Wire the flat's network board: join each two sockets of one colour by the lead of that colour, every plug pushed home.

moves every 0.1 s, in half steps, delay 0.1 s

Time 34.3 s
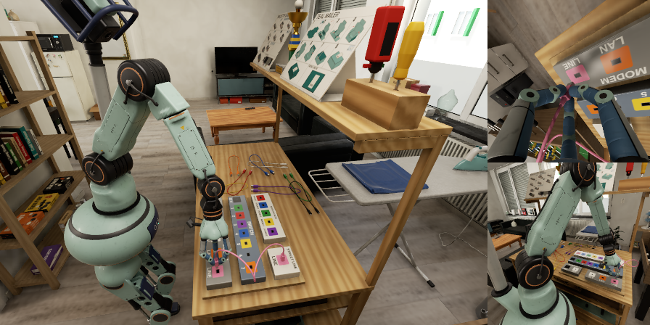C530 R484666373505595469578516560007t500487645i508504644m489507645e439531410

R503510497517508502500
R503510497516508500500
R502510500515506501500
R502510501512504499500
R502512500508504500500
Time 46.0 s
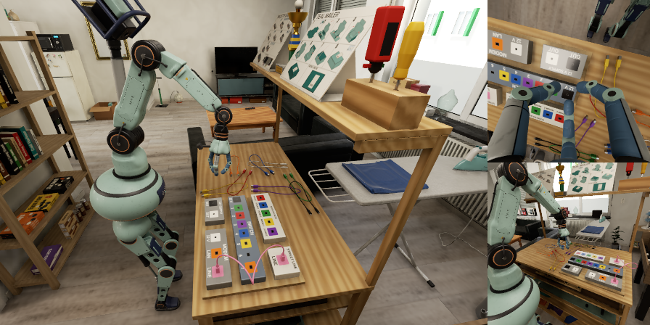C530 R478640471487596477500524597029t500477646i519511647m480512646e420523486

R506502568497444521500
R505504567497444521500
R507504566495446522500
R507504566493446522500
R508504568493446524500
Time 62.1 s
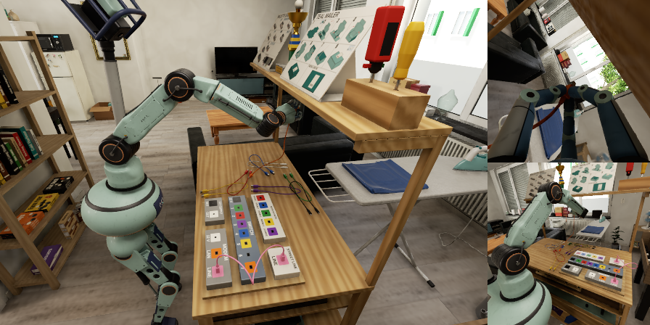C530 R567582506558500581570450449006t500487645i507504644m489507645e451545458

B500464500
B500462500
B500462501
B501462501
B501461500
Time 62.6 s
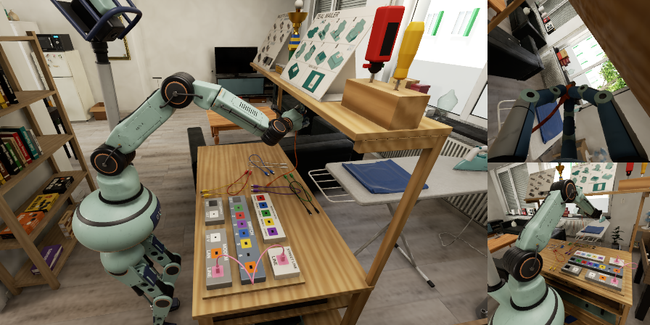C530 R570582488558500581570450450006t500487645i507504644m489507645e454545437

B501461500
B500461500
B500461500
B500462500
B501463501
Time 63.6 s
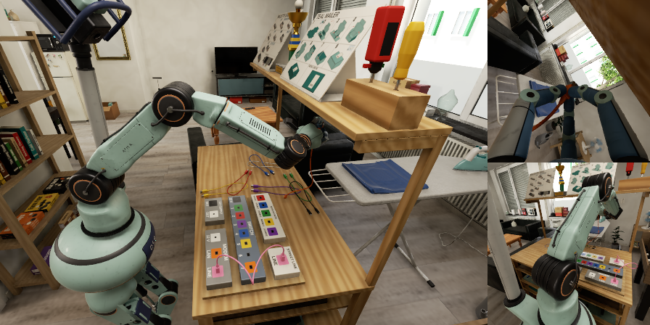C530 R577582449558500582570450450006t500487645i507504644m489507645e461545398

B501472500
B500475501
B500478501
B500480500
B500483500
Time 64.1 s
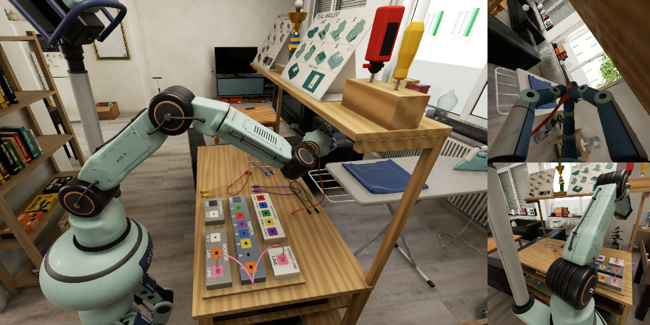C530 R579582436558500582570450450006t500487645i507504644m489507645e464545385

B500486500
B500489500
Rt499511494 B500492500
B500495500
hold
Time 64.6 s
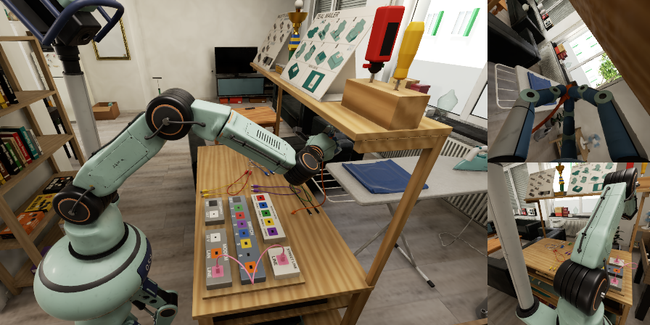C530 R580582430558500582571450450006t500487645i507504644m489507645e465545380

hold
hold
hold
hold
R510500483
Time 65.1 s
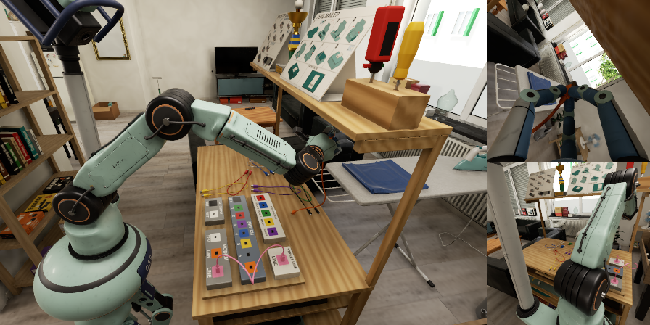C530 R581582430558500582571450450006t500487645i507504644m489507645e465545380

R523502466
R535502449
R540500433
R540502417
R538502409
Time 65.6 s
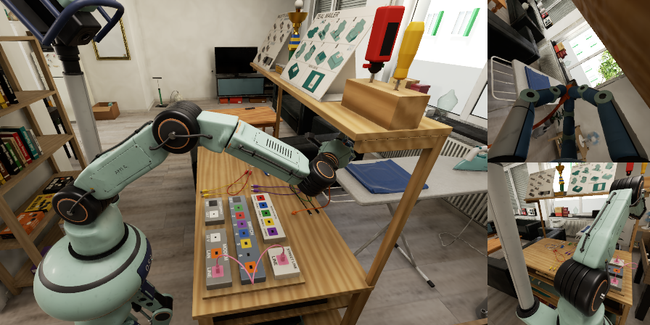C530 R589582415558500582571450450006t500487645i507504644m489507645e471553373

R531502403
R520506401498500500500
R504516403493498504500
R489528408488496509500
R466544426480490513500
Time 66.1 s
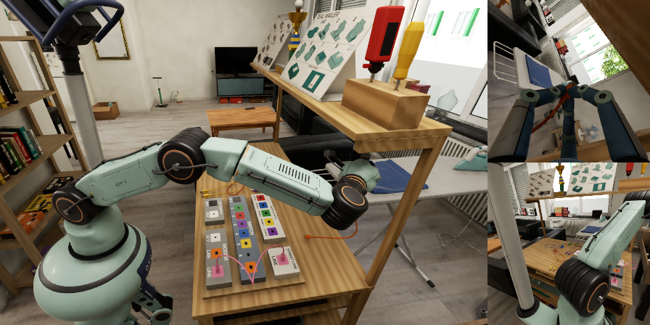C530 R592587387555508583574450455006t500487645i507504644m489507645e475563359

R448556444475486516500
R438564463470484519500t499512494i499500500m513486490
R431566479466484520500t499513492i497499499m515485488
R427566488463482519500t499515491i495497497m517484486
R424564493461480519500t499515491i494497497
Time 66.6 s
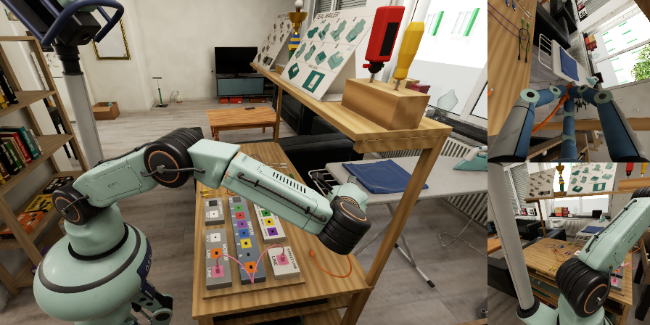C530 R576604379541538583586453479006t500488645i506504644m489507645e470557355

R423564495457478520500t499515492
R422562500455476519500t499514492
R418560503450476516500
R417558503448474514500t499515492i496497498
R415558505446472515500t499515491
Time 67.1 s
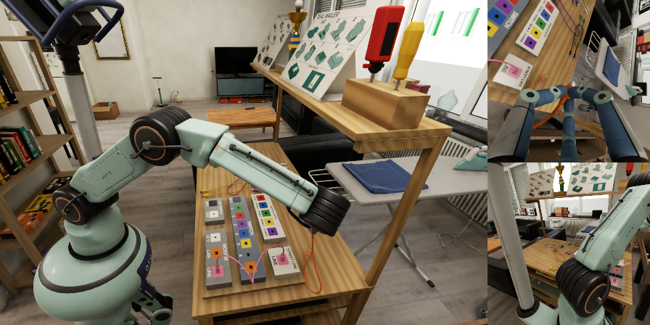C530 R553622377517574565593466515005t500488645i506504644m489507645e464546361

R417556505445472513500t499515492
R415554507445472509500t499514492i496498498
R414554510444472505500t499515492
R418554509443472503500t499515491
R424554509445474501500t499515491
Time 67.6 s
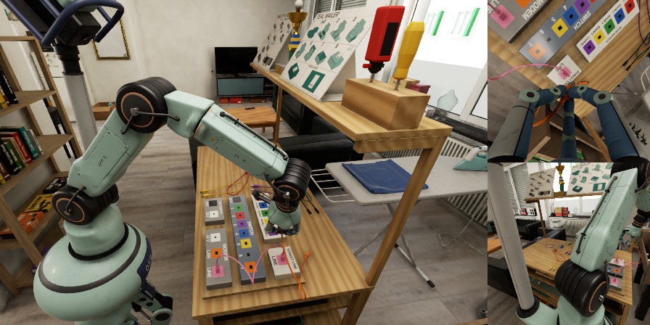C530 R529639377500598518585491552005t500488645i506504644m489507645e454534373

R430556508449478500500t499515491
R436562507448482498500t499515492
R450566505454486496500t499514492i497498499
R466568504462492495500t499514492
R478564503470496495500t499515492m517483486
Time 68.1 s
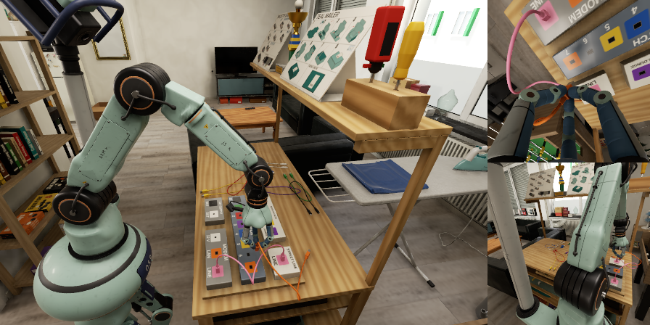C530 R516655377503598480578510562005t500488645i506504644m489507645e451532384

R487556505479496497500t499515491m517483485
R493542504487498499500t499512493i499499499m515485488
R494530501492500500500t499509495i501500500m512488491
R498516500496500499500t500509496i493495494m512493493
R498510500t500509496
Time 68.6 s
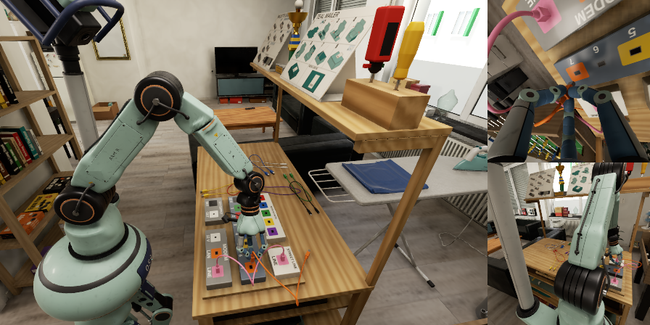C530 R514665377505595468577516561006t500487645i506504644m489507645e456537389

hold
hold
hold
hold
R500502498502500501500
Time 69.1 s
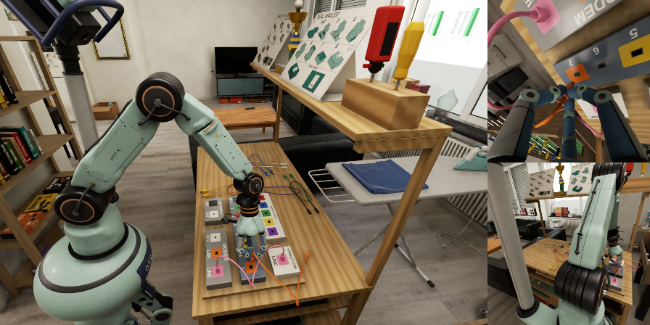C530 R513665377505595469577516561005t500487645i506503643m489508645e456537389

R500506498509502502500
R500510500515504503500
R500510500515504503500
R500510500513502503500
R500510500511502502500
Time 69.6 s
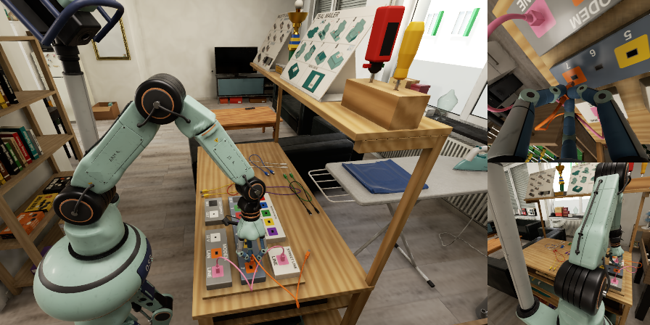C530 R513668377502598479579511561005t500487645i506503643m489508645e457537386

R500512500508502500500
R500512500
R500512500502500501500
R500510500
R500510500
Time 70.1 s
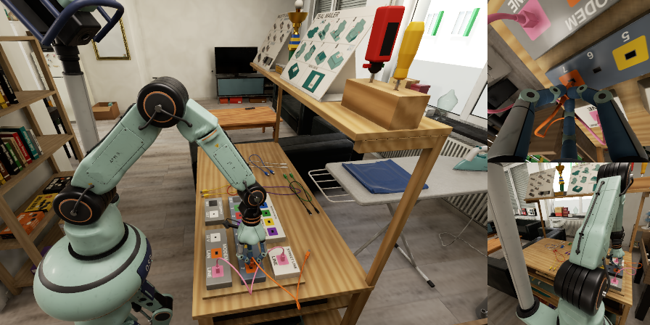C530 R513671377501598483579510561005t500487645i506503643m489508645e459539385

R500508500
R500506500
R500506500
R500508500
R500508500
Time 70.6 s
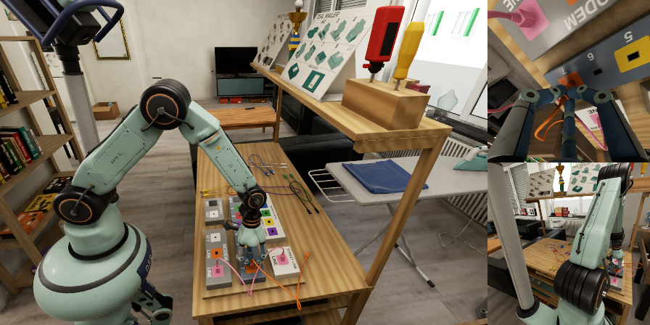C530 R513673377501598483579509561005t500487645i505503642m489508645e460540385

R500508500i493496496
R500508498t500511495i491495495m514490492
R500498500t500513493i489494493m517489490
hold
Rm517489489
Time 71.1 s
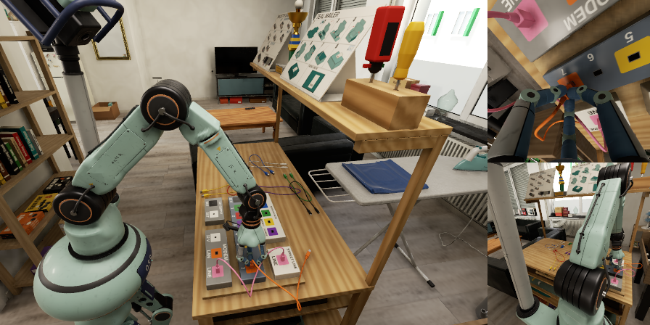C530 R513673377501598483579509561004t500488645i505503642m489508646e460540385

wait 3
Rt500509496i494496497m512491493
R500502500t500513493i489493492m517488488
R500506500t500514492i487492491m519488487
R500510502t500516491i486492490m521487486
R499510504t500518489i483490487m523485483
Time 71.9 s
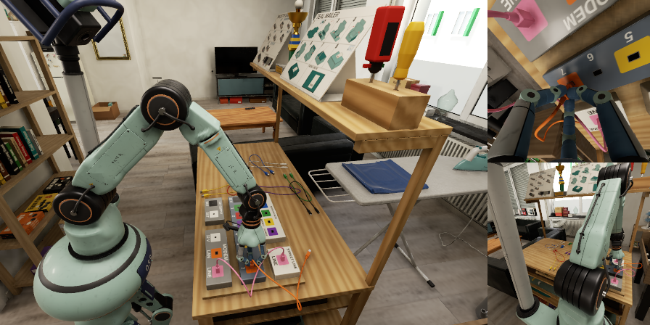C530 R513673378502599483579509561004t500488645i504503642m489507645e461541385

R497508507t500520488i481489485m526484480
R497506507t500521487i480488484m527483479
R499506506
R499506506
R499506504
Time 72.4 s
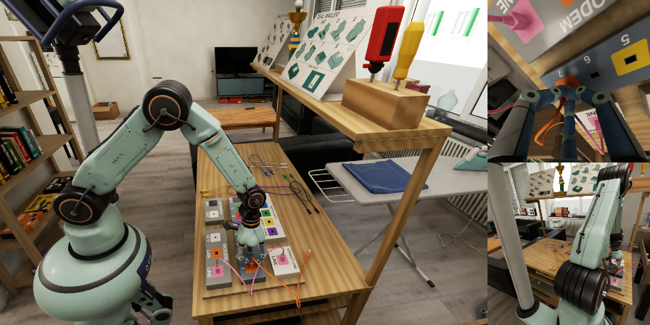C530 R513674379502598483579509561002t500489645i503502642m490508645e461541386

R500508502
hold
hold
hold
R500506500t500523485i479487481m529481476
R500510500t500524485i478487480m529481475
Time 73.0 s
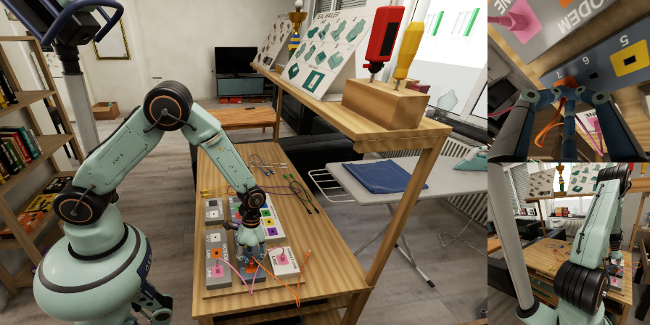C530 R513674379502598482579510561002t500489645i502502642m490508645e461541386

R500512500
hold
R500510500
R500510500
R500512500
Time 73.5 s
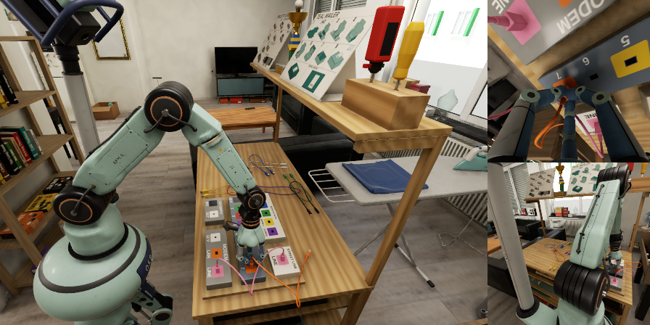C530 R513675379502598482579509561002t500489645i502502641m490508645e462542386

hold
R500512500
hold
R500514500
hold
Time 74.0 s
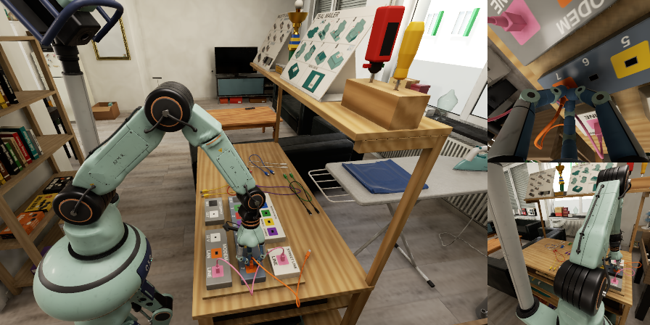C530 R513676379502598482579509561002t500489645i502502641m490508645e462542386

hold
hold
R502504500t500521487i481489484m526483479
R501506498t500509495i495496495m513490491
R501504498t500494500i511506503m496500499
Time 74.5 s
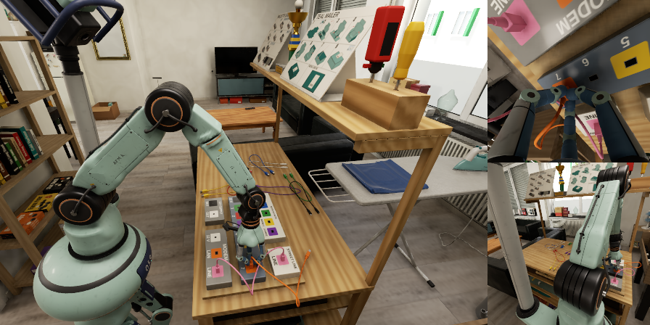C530 R513676379502598482579510561003t500488645i503502641m490508645e462542386

R500498498t500489502i517510505m490503502
R500490500t500488502i518511505m489504502
R500478500t500492502i511506504m489504503
R500464500501500494500t500498500i504502501m496502501
R500450498502500489500m499500500
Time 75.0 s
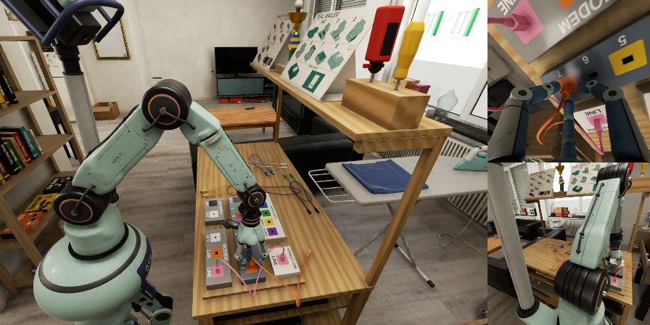C530 R513671379503598483579508561032t500476647i521512647m479512647e459539386

R502430500501500485500t500501500i499500500m502500500
R508414500503502485500
R520404499507508488500m501500500
R534400498512516491500
R555424498518520496500
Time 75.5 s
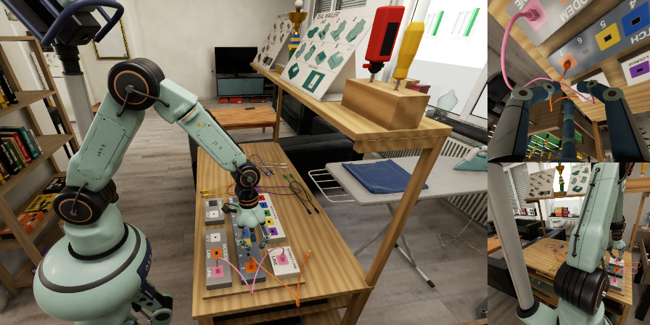C530 R518648379514598488583495556030t500477647i520512647m480512647e444527383

R571454498523518503500
R580482498526516506500
R577496496528516506500
R575500497532514505500
R573502495534510504500
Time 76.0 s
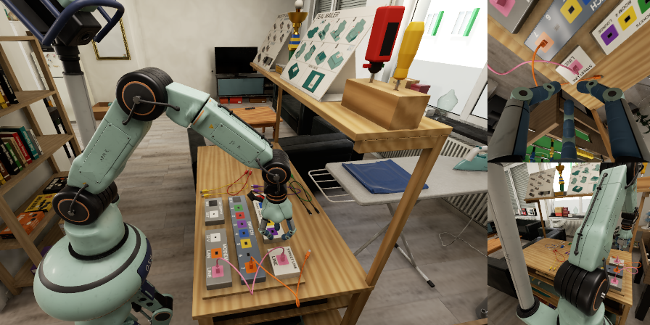C530 R537641379509599510591488539030t500477647i520512647m480512647e456535377

R573508495537506502500
R571518498539506501500
R564536500542504503500
R558554501544500502500
R552568502543498500500
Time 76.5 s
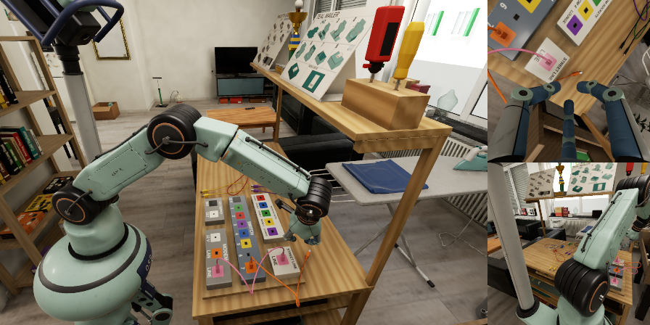C530 R555648380506589545593479530030t500477647i520512647m480512647e472556367

R546574506541498499500
R541574507534498496500
R534570506525498494500
R530560505513498493500
R524552507504498493500
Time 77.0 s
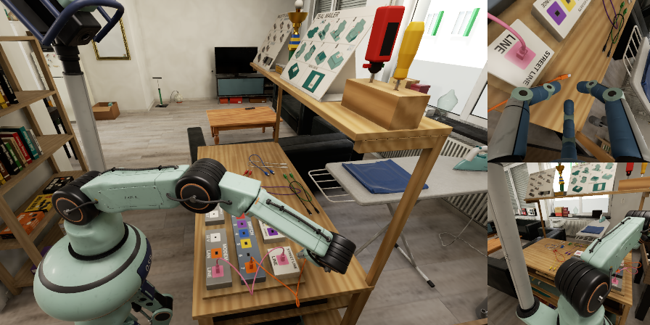C530 R566666382507574567592469525030t500477647i520512647m480512647e483585359

R518538506
R511526504500500498500
R506514501
R504508501500500498500
hold
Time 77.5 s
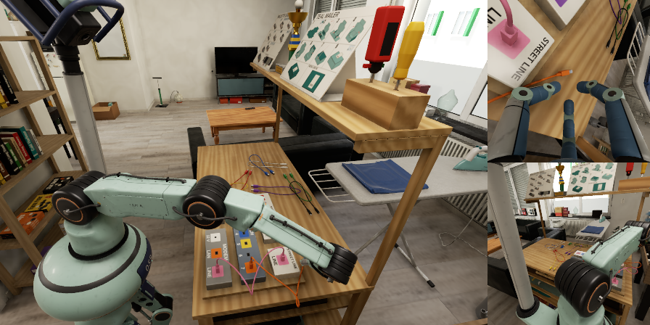C530 R568673383508574567591467526030t500477647i520512647m480512647e485593359

R500500500
hold
hold
R500488502494496499500
R501476504485490499500
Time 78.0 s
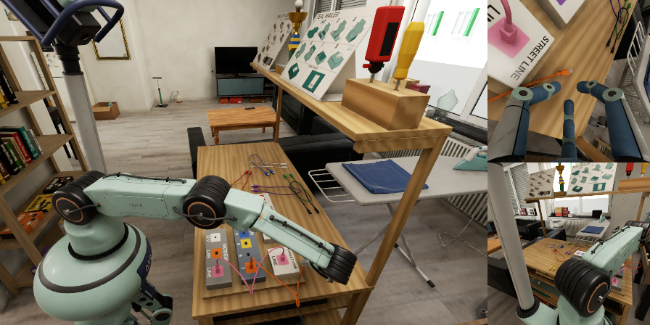C530 R569671383507576565590467529030t500477647i520512647m480512647e485592360

R500470510478486501500
R500476516474484502500
R500488518476484502500
R499504521482486500500
R500514516488490501500
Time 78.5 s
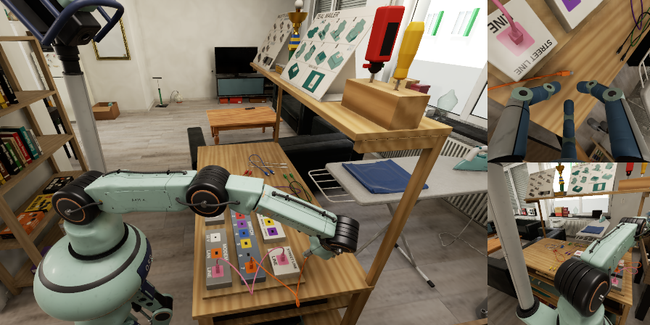C530 R568668387499587549585475547030t500477647i520512647m480512647e485590367

R501514512492494502500
R499510506496496501500
R499506504
hold
hold
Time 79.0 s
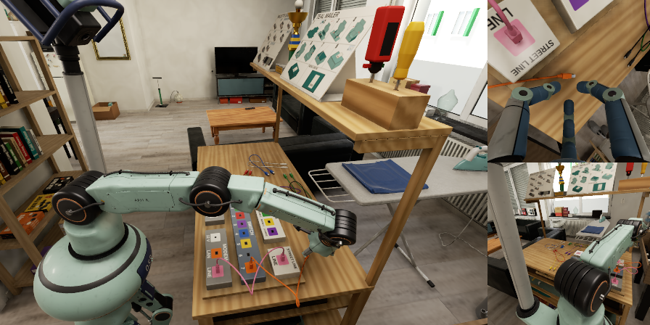C530 R568670388497588547584477549030t500477647i520512647m480512647e486592369

hold
R500512508
R498528519500502500500
R498540527
R498542527500502500500
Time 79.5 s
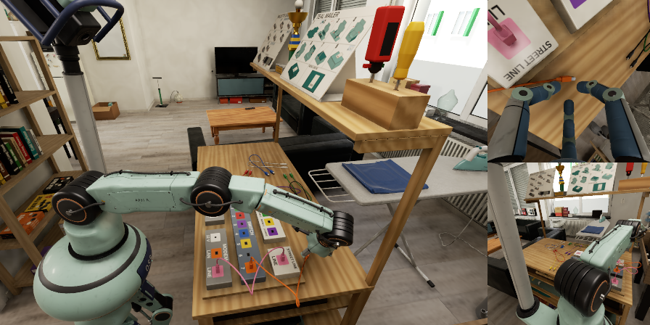C530 R568676393498588547584477549030t500477647i520512647m480512647e486594371

R500546527
R499544523500502500500
R500538516
R500526510
R499514506
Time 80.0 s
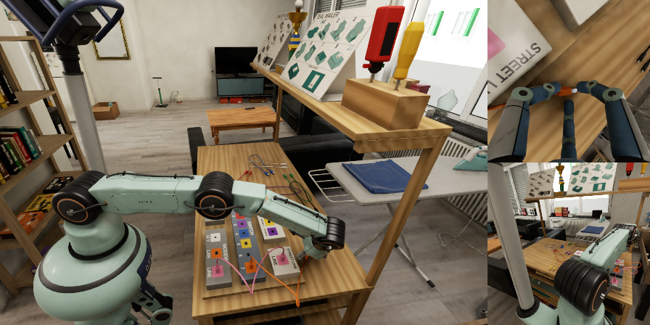C530 R568686397498588547585477548030t500477647i520512647m480512647e487600373

hold
R500500500
hold
hold
R500504500
R500508500502502500500
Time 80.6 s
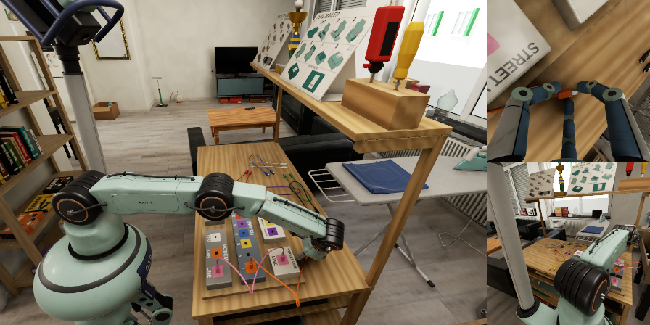C530 R568686398498588547585477548030t500477647i520512647m480512647e487600374

R500510500
R500508500500500500500
R502508501
R502510501
R500500500
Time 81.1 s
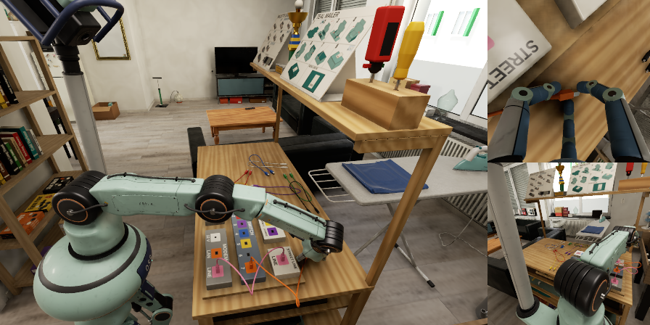C530 R568688398498588547585476547029t500478646i520512647m480512647e487602373

hold
R502500501
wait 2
R500500500
Rt500501500i499499500m500499500
R502502501t500504499i495497498m505497498
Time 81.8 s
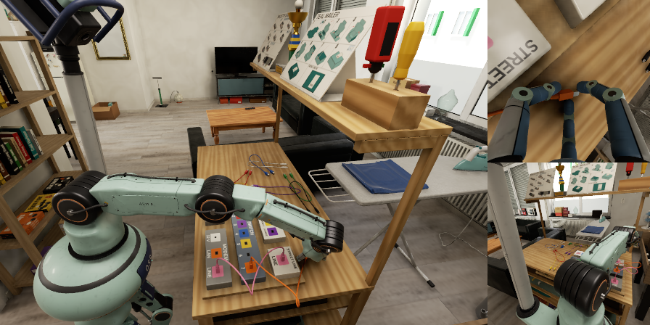C530 R568688398498588547585476547029t500478647i520512647m480512647e487602373

R502504501t500506497i492495496m508495496
R500504500t500508497i490494495m511494495
Rt500505498i493496497m507496497
Rt500502500i498499500m502498500
Rt500502500
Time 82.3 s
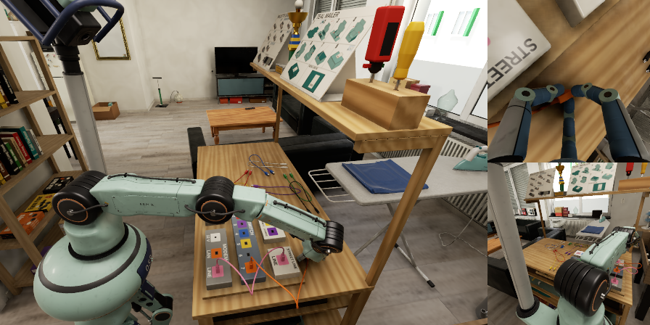C530 R568689398498588547585476547012t500484644i510506643m488508643e487603374

Rm501497500
Rt500503499i499499500m502497499
Rt500504499m503497499
hold
R500496500i499499500m503497499
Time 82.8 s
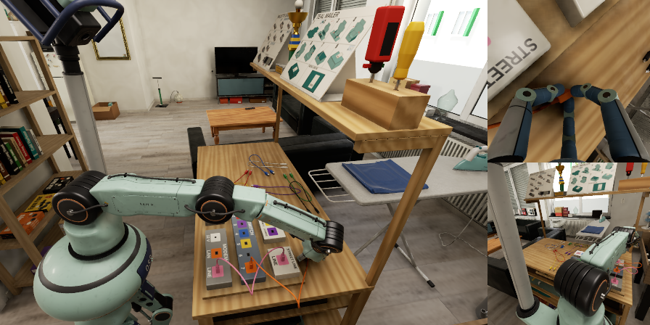C530 R568689398498588547585476547012t500484645i510506643m488507645e487603373

R500490500i498498499m503496498
Rt500504499
Ri498499500m503495498
hold
Rt500505498m504495498
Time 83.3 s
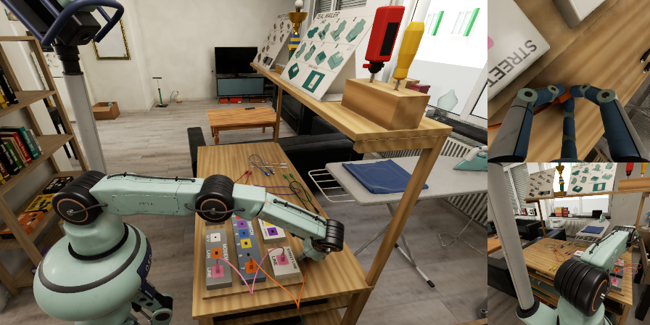C530 R568687398498588547585476547010t500485646i509505643m488507645e487602374

hold
R501498504500504500500i498499499m505494497
R504496507500508500500
R509496510500514500500
R511496514500520500500
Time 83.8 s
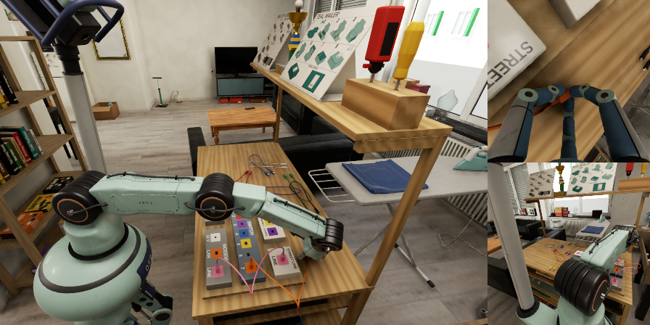C530 R569687399500588547587476543010t500485646i509505644m488507645e487599374

R514496517500524500500
R515498519500524500500t500506498i498499499m505493497
R514502517500524500500
R513504513500522500500t500506497i497499499
R511504510500516500500m505492496
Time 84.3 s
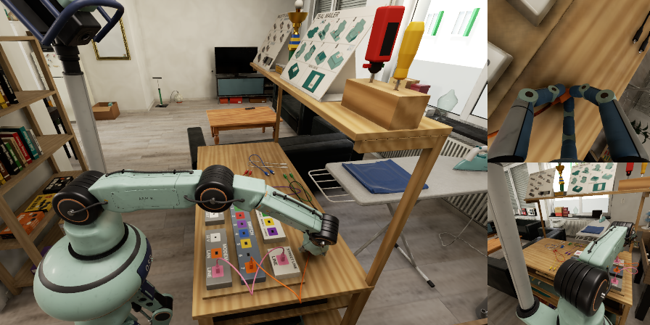C530 R573687403510588546594477524009t500485646i508505644m488507646e487595377

R508504508500510500500t500505498i498499499m504494497
Rt500501500i500500499m502498499
Rt500499500i501501500m499501500
Rt500497500i503502500m497502500
Rt500495500i505503501m495502500
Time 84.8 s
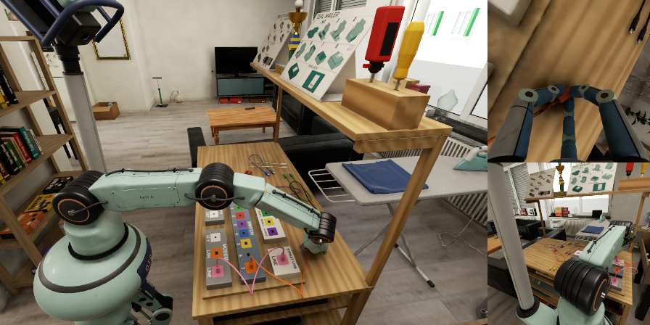C530 R574687405513588546596477518012t500483646i509505643m487508646e487595378

Rt500494500i508504502m494503500
Ri508504502
Ri506503502m497502501
Ri504502502
R500496500
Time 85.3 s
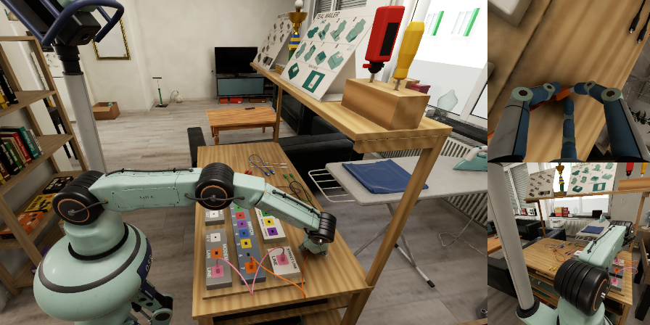C530 R574687405513588546596477518028t500478646i518510646m481511646e487594378

R500488500
R499474496i501501500
R498460492
R497452488500502500500
R495454487
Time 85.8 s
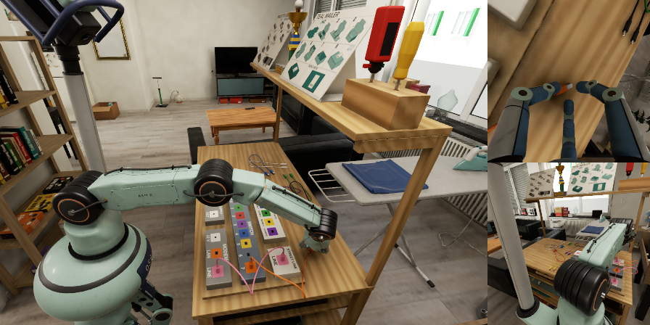C530 R574679403514588545596476517029t500477646i520511647m481511647e486588377

R496466491500500500500
R499480494
R500492498
hold
R500500500
